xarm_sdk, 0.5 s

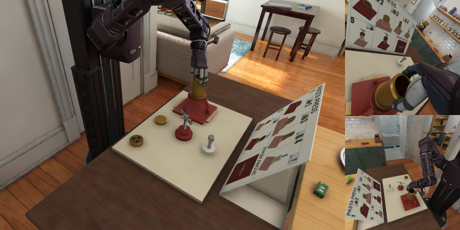R 461 -90 1012, 0 0 -100, 45 -89 0, 53, tips 8 6 104, 21 72 105, 5 71 106, -8 36 47, -18 35 43. Base. Camera 621 -891 1449, -25 75 -61, 93 36 7
arm.set_servo_cartesian([460.8, -90.0, 1011.6, 180.0, -0.2, 26.6])
arm.set_gripper_position(555)
arm.move_thumb(8.1, 6.3, 104.2)
arm.move_index(20.8, 71.7, 105.3)
arm.move_middle(5.0, 71.4, 105.6)
arm.move_ring(-8.4, 36.3, 47.0)
arm.move_little(-18.1, 34.6, 43.1)
base.move(0.0, 0.0, 0.0)

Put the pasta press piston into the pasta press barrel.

arm.set_servo_cartesian([461.2, -89.1, 1012.3, 180.0, -0.2, 26.4])
arm.set_gripper_position(690)
arm.move_thumb(11.6, 0.7, 104.2)
arm.move_index(19.8, 78.8, 105.3)
arm.move_middle(4.9, 78.6, 105.5)
arm.move_ring(-8.4, 35.3, 50.5)
arm.move_little(-17.1, 32.3, 46.7)
base.move(0.0, -0.1, 0.0)
